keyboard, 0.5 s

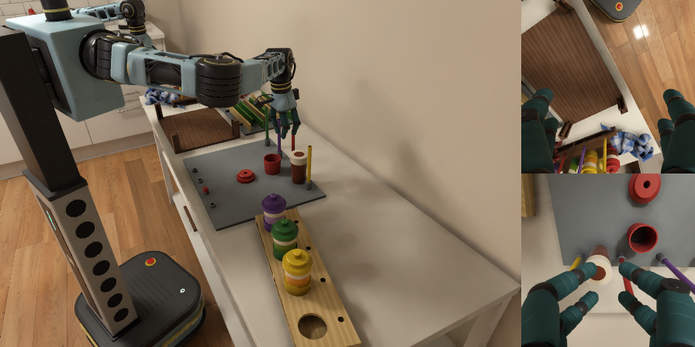R 55 505 1001, 8 100 3, -41 0 91, 22, tips 19 -19 131, 19 19 131, -19 19 131, -19 -19 131. L -468 410 1403, 0 100 5, -100 0 8, 112, tips 19 66 131, 19 -66 131, -19 -66 131, -19 66 131. Base. Camera 707, -3 55 83, 100 5 0

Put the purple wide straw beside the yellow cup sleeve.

R> d2 r3 w112 i1 l2 L> w1
